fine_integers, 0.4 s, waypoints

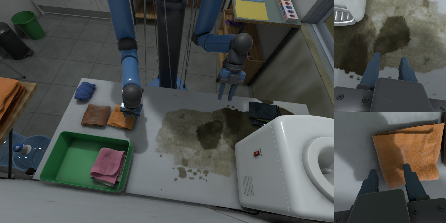R 485 -119 806, -1 -20 -98, -6 -98 20, 48. L 390 320 951, 53 0 -85, 0 -100 0, 36. Base. Camera 806 102 1540, -45 -5 -89, -15 99 2
48485,-11929,80589,29351,-914,-21,4771,39017,31985,95142,-30164,5,-8719,3639,0,0,0

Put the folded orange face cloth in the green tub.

48489,-12113,77696,29455,-934,-43,5271,39028,31998,95131,-30164,5,-8718,3639,0,-7,-2
